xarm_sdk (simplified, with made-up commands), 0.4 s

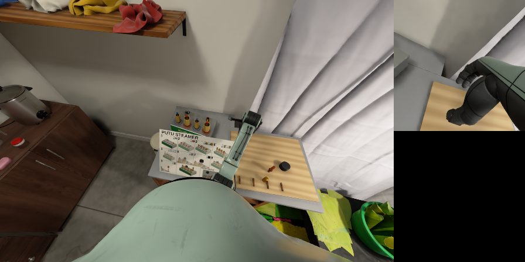R 623 -317 949, 0 0 -100, 85 -52 0, 67, tips 19 13 149, 31 99 150, 8 99 149, -13 49 80. Base. Camera 104 27 1648, 60 -6 -80, -7 -100 2
arm.set_servo_cartesian([622.8, -317.3, 949.0, 179.8, -0.1, 58.4])
arm.set_gripper_position(497)
arm.move_thumb(18.9, 12.8, 148.6)
arm.move_index(30.8, 99.1, 149.7)
arm.move_middle(8.3, 99.2, 149.4)
arm.move_ring(-13.3, 48.5, 79.9)
base.move(0.0, 0.0, 0.0)

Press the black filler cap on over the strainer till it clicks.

arm.set_servo_cartesian([565.6, -394.9, 922.9, 179.7, 0.0, 58.6])
arm.move_thumb(19.0, 13.3, 148.5)
arm.move_index(30.7, 98.7, 149.7)
arm.move_middle(8.3, 99.4, 149.4)
arm.move_ring(-13.3, 48.5, 79.6)
base.move(0.0, 0.1, 0.0)
